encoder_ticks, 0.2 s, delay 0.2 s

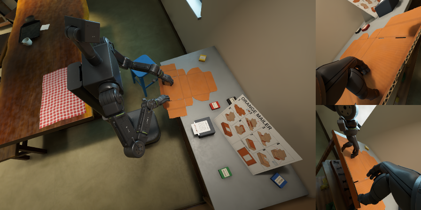R joints 4 59 -52 138 -1 -51 52, 349 -133 94, 20 10 -97, 86 45 23, 50, tips 13 8 104, 17 70 105, 3 71 105, -10 71 102, -23 73 92. L joints 8 20 -38 108 12 -65 15, 433 52 15, 0 0 -100, -88 48 0, 49, tips 13 -8 104, 17 -70 105, 3 -70 105, -10 -71 102, -24 -73 92. Torso joints 832. Base. Camera 305 -661 1119, -1 45 -89, 95 -27 -14
2095,2723,1461,3623,2035,1467,2637,50,13,8,104,17,70,105,3,71,105,-10,71,102,-23,73,92,2136,2274,1613,3277,2182,1306,2216,49,13,-8,104,17,-70,105,3,-70,105,-10,-71,102,-24,-73,92,832,0,0,2048

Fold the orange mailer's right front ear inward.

2139,2666,1438,3540,2127,1399,2596,50,13,8,104,17,70,105,3,71,105,-10,71,102,-23,73,92,2138,2270,1609,3264,2183,1301,2214,52,13,-8,104,17,-72,106,3,-72,106,-10,-71,102,-23,-73,92,831,0,0,2048
